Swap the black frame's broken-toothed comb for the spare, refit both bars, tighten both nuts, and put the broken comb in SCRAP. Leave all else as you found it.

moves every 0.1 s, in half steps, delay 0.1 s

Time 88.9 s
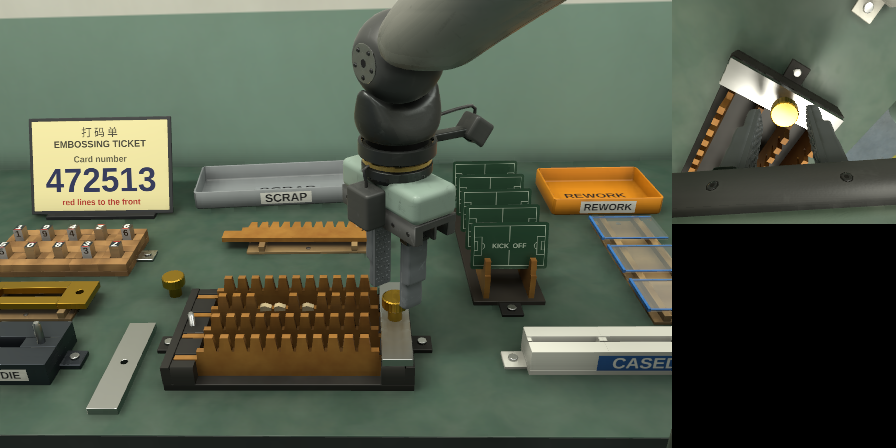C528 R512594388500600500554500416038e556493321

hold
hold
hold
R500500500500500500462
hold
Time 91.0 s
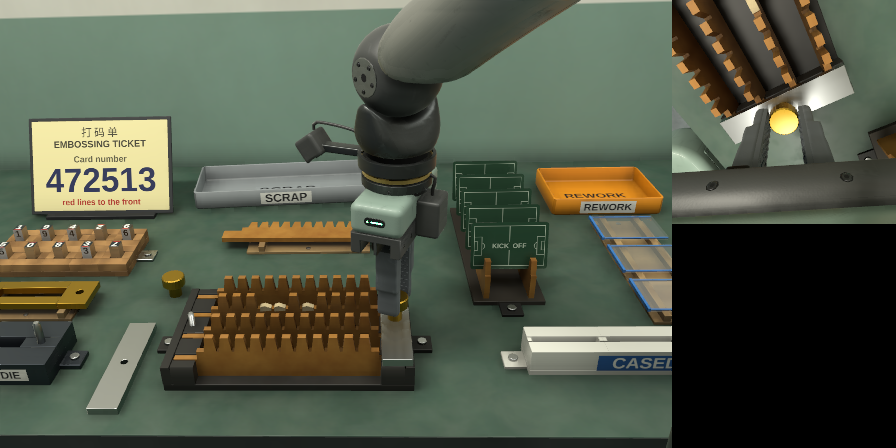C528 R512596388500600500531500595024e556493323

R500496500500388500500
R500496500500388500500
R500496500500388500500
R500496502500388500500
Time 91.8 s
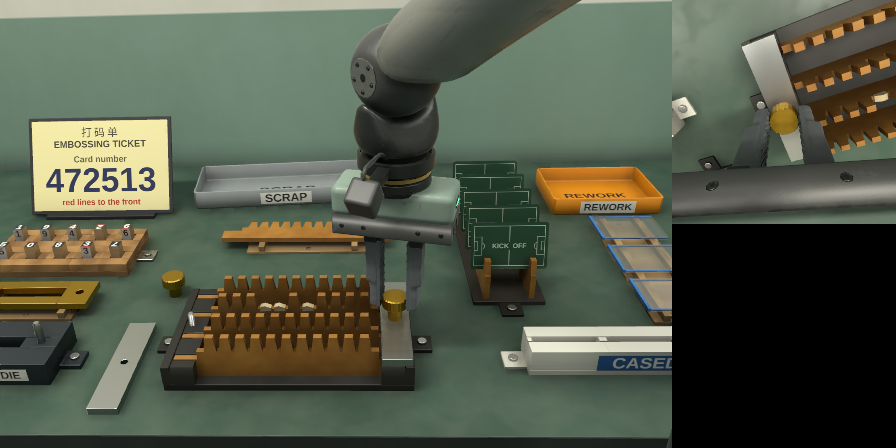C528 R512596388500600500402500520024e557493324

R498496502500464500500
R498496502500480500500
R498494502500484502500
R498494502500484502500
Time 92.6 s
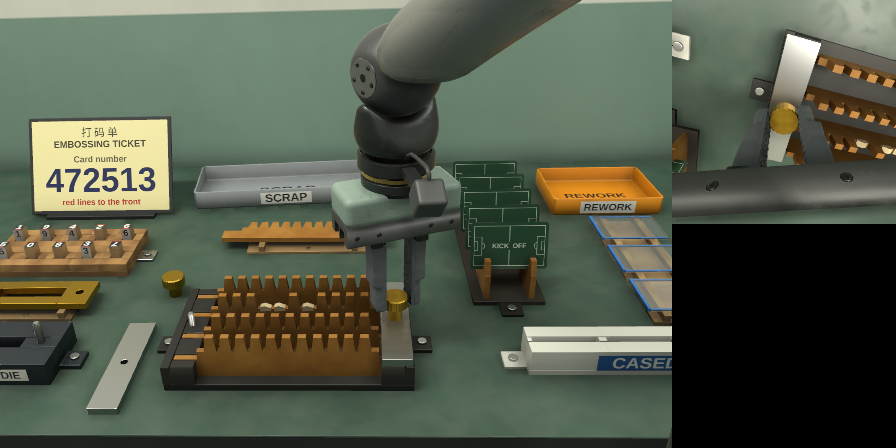C528 R512596388500600500405500469024e557493324

R498494502500484500500
R498494502500484500500
R498496502500484502500
R498496502502484502500e508500501
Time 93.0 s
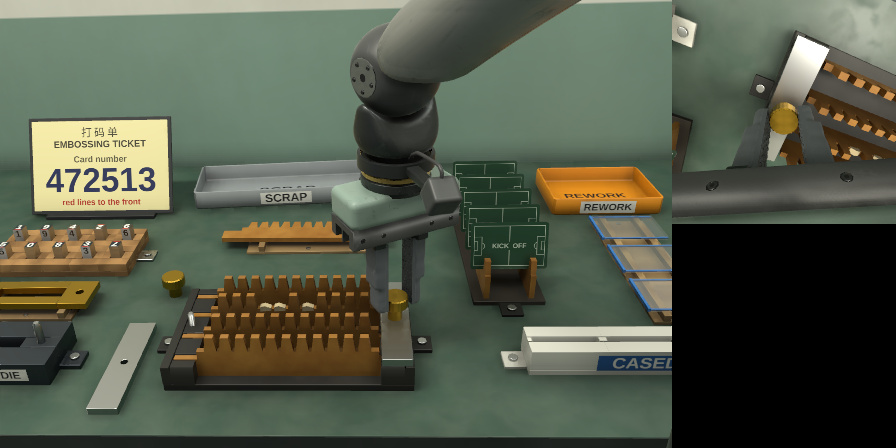C528 R512596388501600499410500457024e558493324

R498494502502490502500
hold
hold
R498494502500500500510
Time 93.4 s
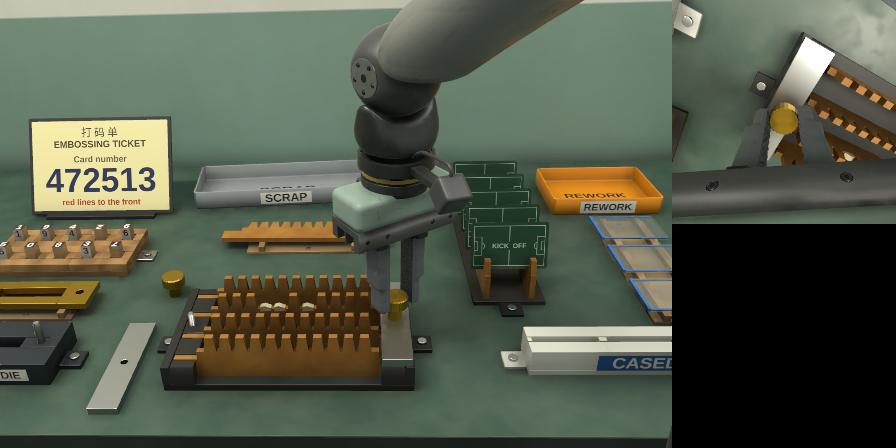C528 R512596388500600500413500450024e558493325

R498494502500500500509
hold
R500500498
R500502498500516500500
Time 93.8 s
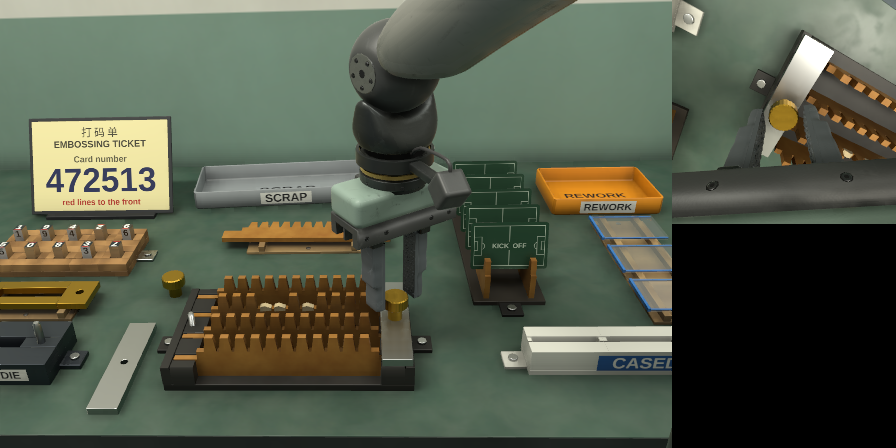C528 R511595389500600500413500450033e558493325

R500502500500560500500
R500500500500600500500
R500500500500616500500
R502500500502618500500
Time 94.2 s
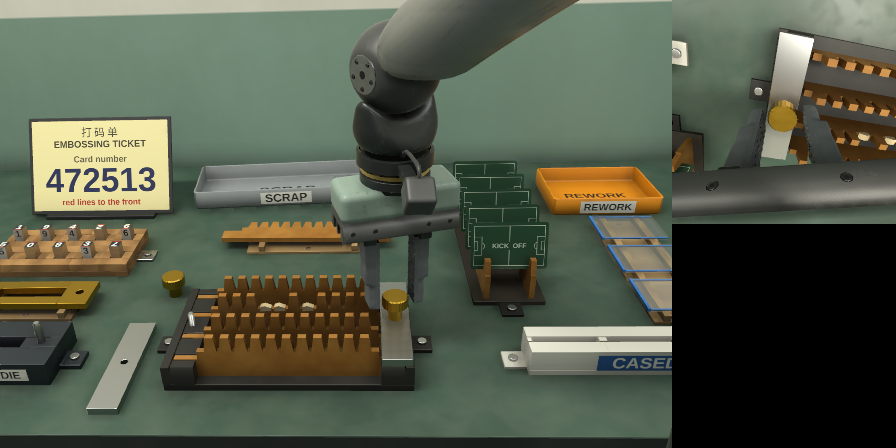C528 R511596388500600500401500489033e558493325

R500502500500618500500
R500500500500618500500
R500500500500618500500
R500500500500618500500
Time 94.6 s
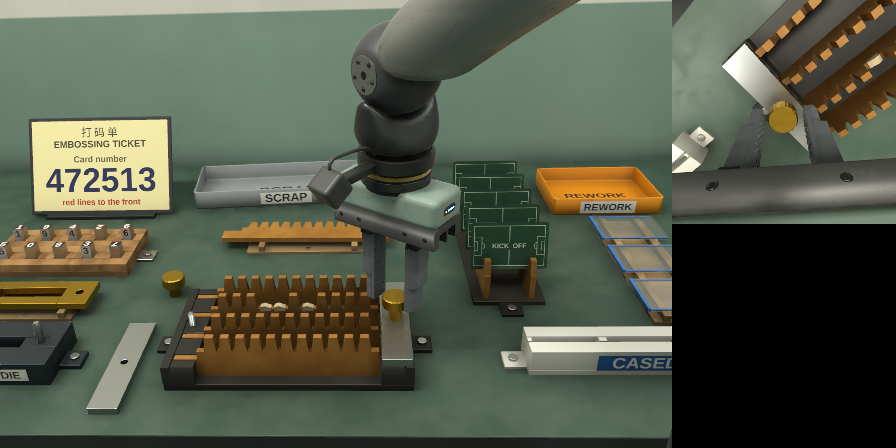C528 R511596389500600500430500571033e558493324

R500502500500618500500
R500500500500618500500
R500500500500618500500
R500500500500618500500
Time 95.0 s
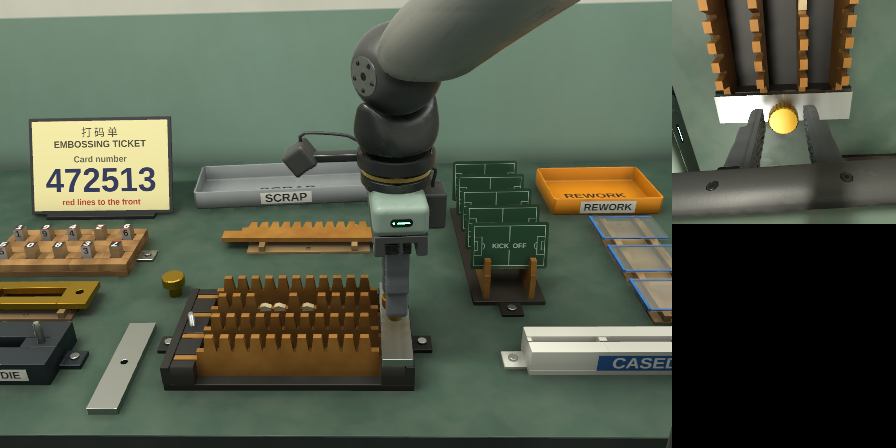C528 R512596388500600500511500599033e557493324

R500500500500618500500
R500500500500618500500
R500502500500618500500
R500502500500618500500
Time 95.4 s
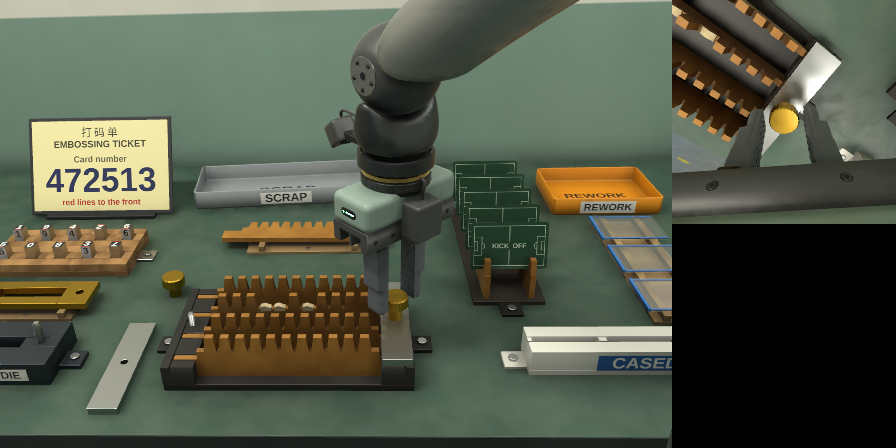C528 R512596389500600500585500553033e557493324

R500500500500620500500
R500500500500618502500
R500500500500618502500
R500500500500618500500
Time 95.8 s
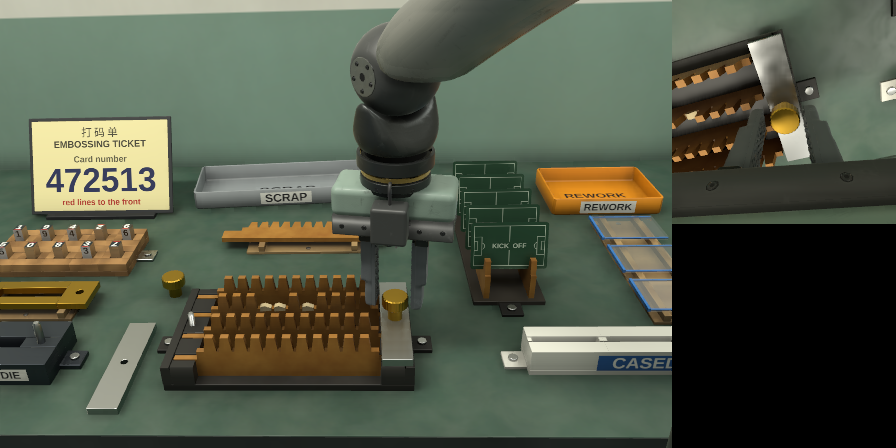C528 R512596388500600500594500466033e557493323

R500500500500618500500
R500500500500618500500
R500500500500618500500
R500500500500604500500
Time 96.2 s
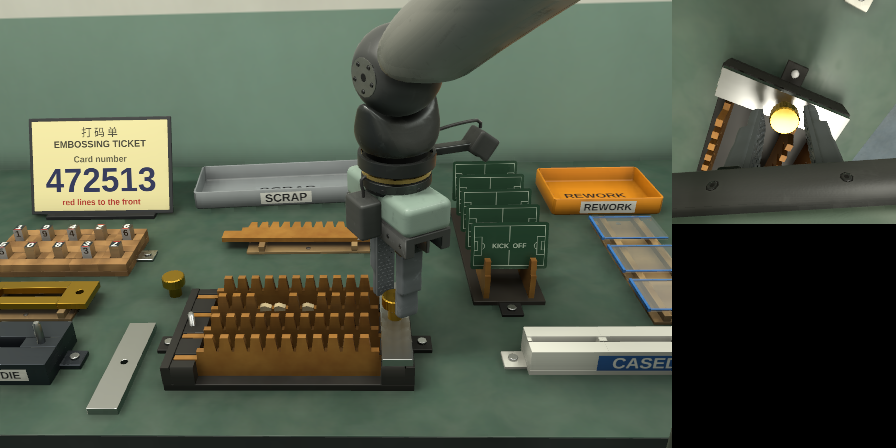C528 R512596388500600500533500405033e556493323

R500500500500558500500
R500500500500518500500
hold
hold
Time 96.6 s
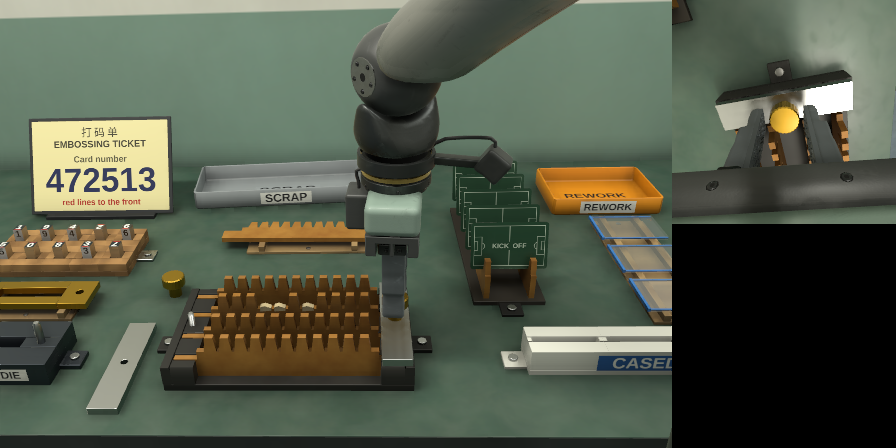C528 R512596388500600500484500401033e556493323

hold
R500500500500500500467
hold
hold
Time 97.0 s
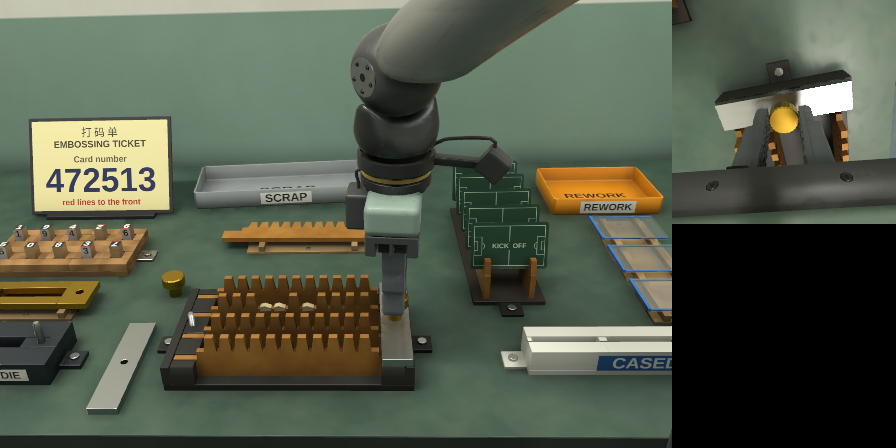C528 R512596388500600500484500401025e556493323

hold
R500500500500492500500
R500500500500450500500
R500500500500406500500
R500500500500386500500
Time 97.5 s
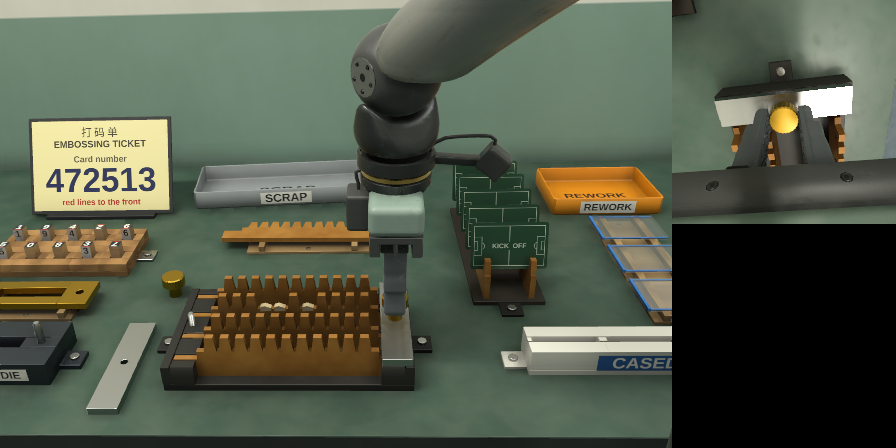C528 R512596388500600500501500400025e556493323

R500500500500382500500
R500500500500382500500
R500500500500382500500
R500498500500382500500
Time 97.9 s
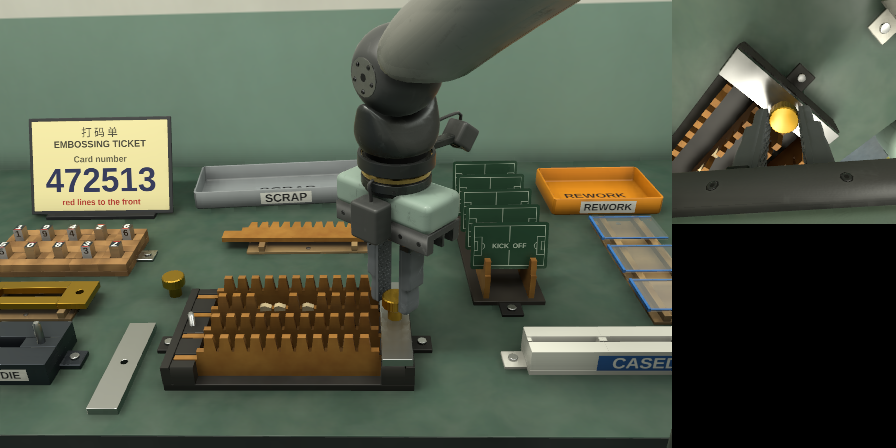C528 R512596388500600500577500437025e557493323

R500498500500380500500
R500498500500380500500
R500498500500382500500
R500498500500382500500
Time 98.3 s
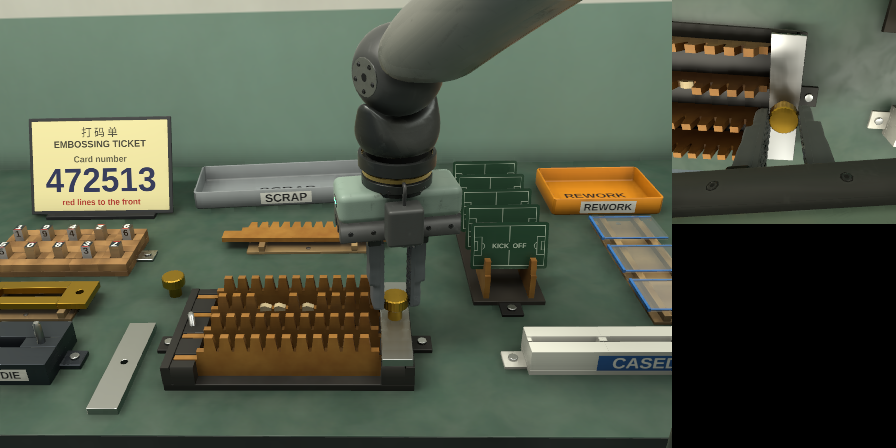C528 R512596388500600500598500521025e557493323

R500498500500382500500
R500498500500382500500
R498498500500382500500
R498498500500382500500
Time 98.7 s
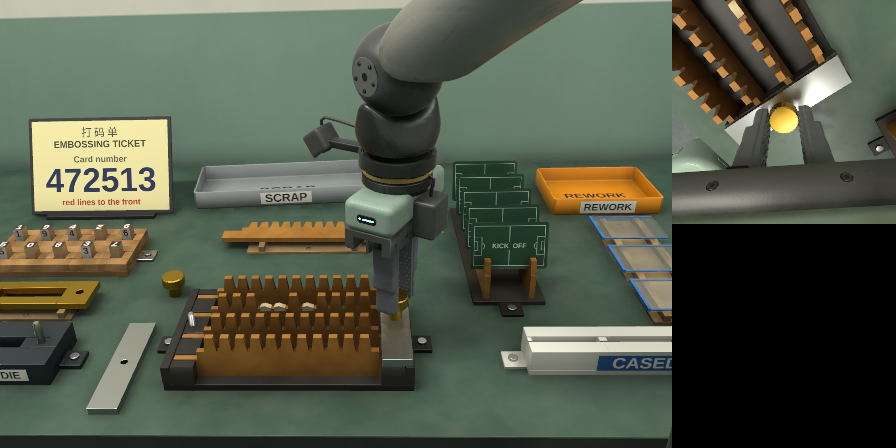C528 R512596388500600500544500590025e558493324

R498498500500382500500
R500496500500382500500
R500496500500382500500
R500496500500382500500
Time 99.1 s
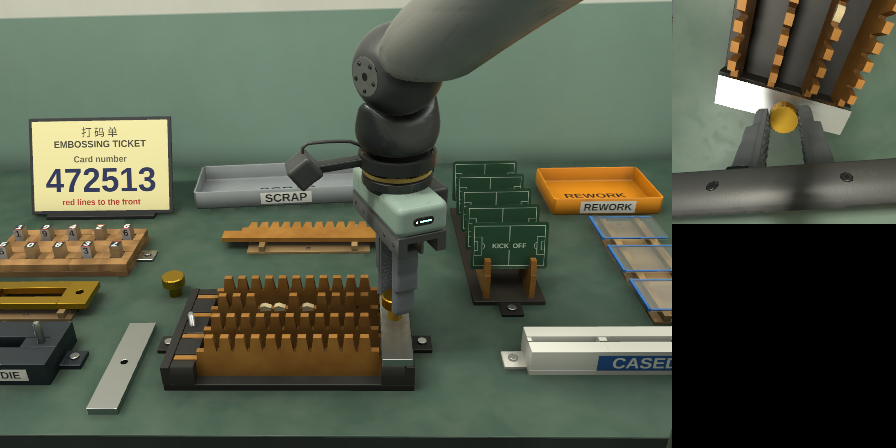C528 R512596388500600500458500591025e558493324

R500496500500382500500
R500496498500382500500
R500496498500382500500
R500496498500380500500
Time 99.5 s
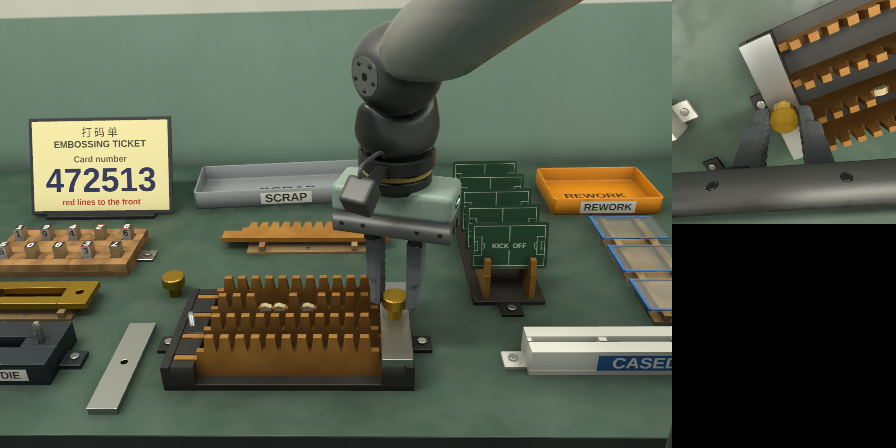C528 R512596388500600500403500524025e559493325

R500496498500388500500
R500496498500432500500
R500496498500476500500
hold
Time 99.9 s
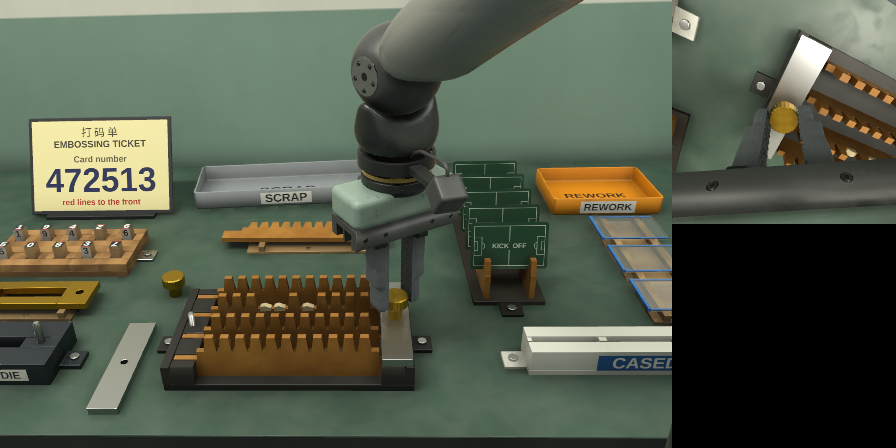C528 R512596388500600500412500452025e559493325

hold
R500496500500502500510
R500496500500502500508
R500498498500510500500
